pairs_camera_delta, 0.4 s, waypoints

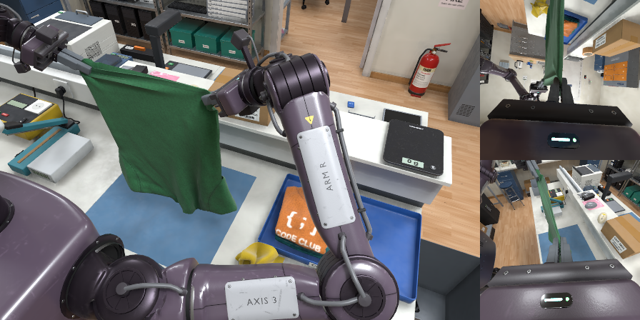R -63 -130 692, -68 0 74, 60 -58 55, 3. L -364 -220 785, 88 42 24, 15 -71 69, 3. Base. Camera 975, -1 -70 -72

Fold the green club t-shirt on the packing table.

R: position x=-27 y=+48 z=-43 rotation rx=+0.0 ry=+0.0 rz=+0.0 grip=+1 | L: position x=-29 y=+46 z=-41 rotation rx=+0.0 ry=-0.1 rz=+0.0 grip=+2 | base forward=+0 left=+0 turn_left=+0.0
